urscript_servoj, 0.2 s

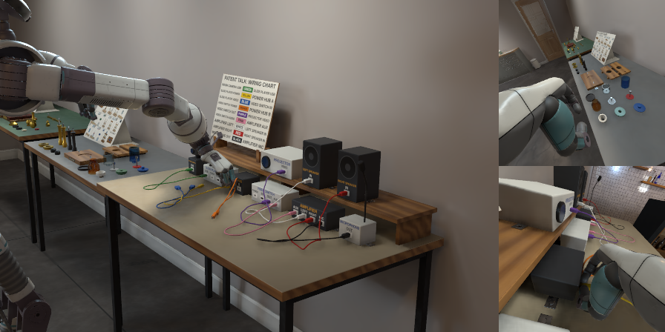R joints 97 11 -119 55 -115 84 -21, 881 -163 823, 32 -5 -95, -13 -99 1, 0, tips 22 44 133, 27 70 137, 9 56 78. L joints 123 79 -120 123 -130 95 -38, 568 513 1037, 25 0 -97, 0 -100 0, 11, tips 24 -36 133, 26 -80 135, 8 -54 93. Torso joints 524. Base. Camera -507 -2199 1571, 57 78 -26, 81 -59 0
servoj([1.6968, 0.1936, -2.0845, 0.9683, -2.0110, 1.4605, -0.3614]) # right
rq_move(255) # right
set_thumb([0.022, 0.044, 0.133]) # right
set_index([0.027, 0.070, 0.137]) # right
set_middle([0.009, 0.056, 0.078]) # right
servoj([2.1405, 1.3705, -2.0978, 2.1554, -2.2640, 1.6617, -0.6621]) # left
rq_move(231) # left
set_thumb([0.024, -0.036, 0.133]) # left
set_index([0.026, -0.080, 0.135]) # left
set_middle([0.008, -0.054, 0.093]) # left
set_torso([0.524])
set_base([0.000, 0.000, 0.0000])

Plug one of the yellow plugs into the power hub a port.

servoj([1.6925, 0.1863, -2.0833, 0.9490, -2.0096, 1.4562, -0.3726]) # right
set_thumb([0.028, 0.071, 0.116]) # right
set_index([0.033, 0.042, 0.117]) # right
set_middle([0.009, 0.056, 0.079]) # right
servoj([2.1397, 1.3683, -2.0981, 2.1530, -2.2632, 1.6609, -0.6619]) # left
set_index([0.025, -0.080, 0.136]) # left
